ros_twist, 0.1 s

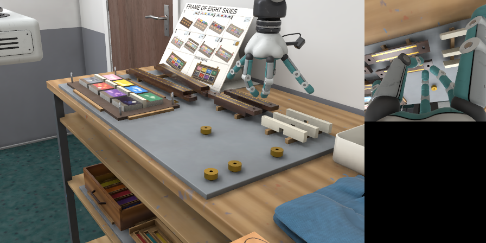R 684 -176 92, -1 1 -100, -92 -38 0, 22, tips 0 -19 146, 111 -36 131, 11 16 146, -11 16 147, -112 -36 129. Base. Camera -13 -855 369, 51 78 -36, 83 -55 0

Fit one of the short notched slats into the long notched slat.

twist: {linear: {x: 0.109, y: -0.230, z: -0.025}, angular: {x: 0.00, y: -0.04, z: -1.00}}
gripper: {position: 0.022}
thumb: {thumb_x: 0.000, thumb_y: 0.000, thumb_z: 0.000}
index: {index_x: 0.000, index_y: 0.000, index_z: 0.000}
middle: {middle_x: 0.000, middle_y: 0.000, middle_z: 0.000}
ring: {ring_x: 0.000, ring_y: 0.000, ring_z: 0.000}
little: {little_x: 0.000, little_y: 0.000, little_z: 0.000}
cmd_vel: {linear: {x: 0.000, y: 0.000}, angular: {z: 0.00}}
